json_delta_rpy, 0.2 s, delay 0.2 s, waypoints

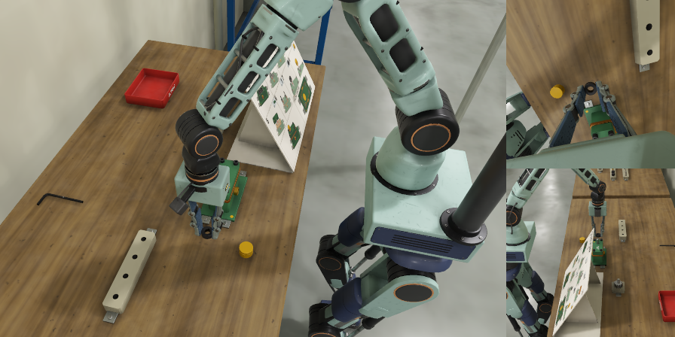R 442 193 64, 0 0 -100, 100 -1 0, 27. Base. Camera 254 703 822, 12 -68 -72, -98 -21 3

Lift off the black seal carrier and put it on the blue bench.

{"arm": {"position": {"x": 0.1, "y": 0.9, "z": -38.9}, "rotation": {"roll": -0.2, "pitch": -0.5, "yaw": -0.1}, "grip": 0.00}, "base": {"forward": 0.4, "left": 0.4, "turn_left": 0.0}}
